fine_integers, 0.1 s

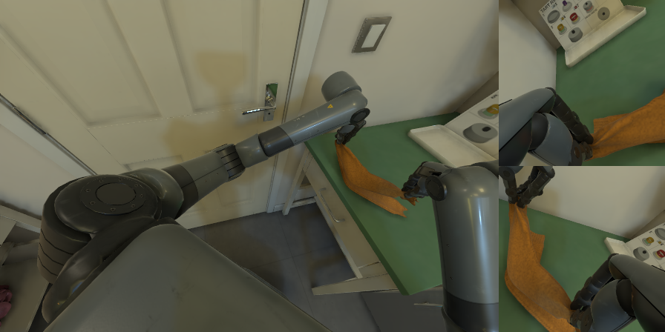R 550 -219 935, 1 0 -100, 100 -1 1, 0, tips 16 34 123, 23 47 124, 6 47 124, -13 48 121. L 669 -17 934, 0 0 -100, -81 59 0, 0, tips 15 -36 123, 24 -48 124, 6 -48 124, -13 -48 121. Base. Camera 115 39 1338, 54 32 -78, 52 -86 0
54982,-21933,93514,22299,21997,161,0,1640,3368,12265,2349,4727,12378,560,4668,12360,-1264,4777,12057,66859,-1736,93432,14301,-27965,-3,0,1548,-3590,12288,2358,-4838,12424,560,-4800,12398,-1264,-4794,12135,0,0,0

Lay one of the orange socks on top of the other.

52258,-20905,92598,23613,20606,17,0,2040,5909,11253,2242,3144,11554,560,4001,12050,-1305,4758,12050,66756,-1928,92514,12692,-28729,-5,43,1978,-6373,11090,2264,-3106,11644,560,-4026,11982,-1218,-4792,12134,5,0,-4
